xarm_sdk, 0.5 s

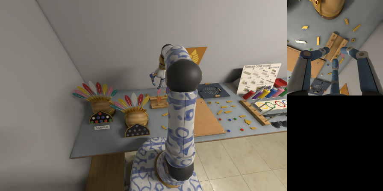R 542 -23 1128, 0 11 -99, 100 0 0, 34, tips 0 -26 147, 21 12 147, -22 12 147. Base. Camera 19 143 1610, 67 -7 -74, -11 -99 0
arm.set_servo_cartesian([541.6, -22.7, 1128.5, 179.9, -6.2, 89.8])
arm.set_gripper_position(204)
arm.move_thumb(0.0, -25.5, 146.6)
arm.move_index(21.4, 12.4, 146.6)
arm.move_middle(-21.7, 12.2, 146.5)
base.move(0.0, 0.0, 0.0)

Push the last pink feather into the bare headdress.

arm.set_servo_cartesian([630.7, -62.8, 1055.1, 179.4, -0.2, 90.2])
arm.move_thumb(0.0, -25.4, 146.5)
arm.move_index(21.1, 12.6, 146.7)
arm.move_middle(-21.0, 13.1, 146.2)
base.move(0.0, 0.1, 0.0)
